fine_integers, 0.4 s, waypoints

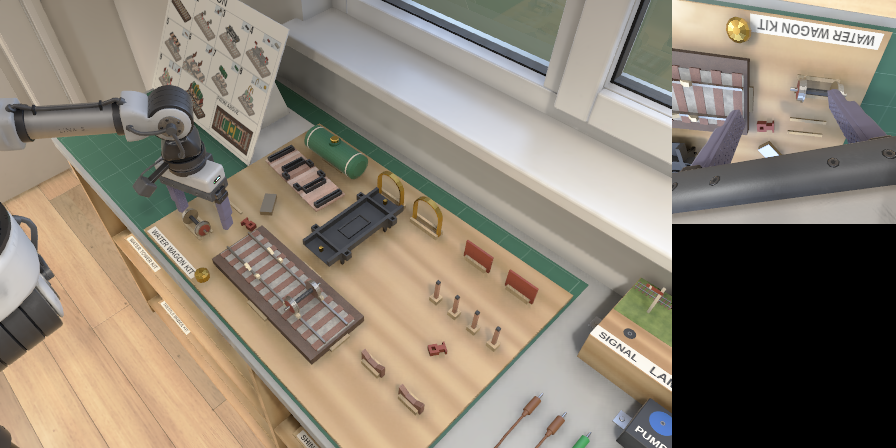R 591 160 87, 0 0 -100, -20 98 0, 90. Base. Camera 236 -476 817, 49 44 -75, 62 -78 -5
59133,16048,8683,3073,-31212,48,9040,0,0,0

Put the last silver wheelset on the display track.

59419,20628,7772,-2542,-31291,16,9040,-3,4,0
